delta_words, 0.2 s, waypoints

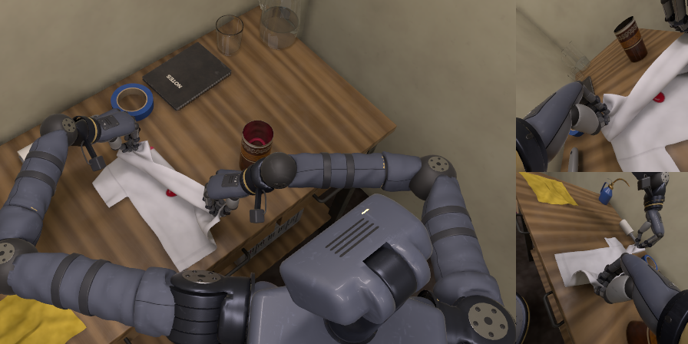R 6 1110 551, -5 100 -6, -97 -4 23, 0, tips 15 37 125, 21 53 125, 4 52 126, -13 48 122, -28 49 110. L -208 1104 717, 18 97 15, -74 23 -63, 0, tips 15 -36 123, 21 -47 124, 4 -45 125, -12 -47 122, -27 -49 109. Camera 1200, 7 86 51, 100 -9 0

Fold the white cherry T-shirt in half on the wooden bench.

R right 10 up 1 away 8 tipaway 0 close 1t502520492i499491496m500493497r500500500l500500500 L right 0t501488496i498509496m501503498r500499500l500500500
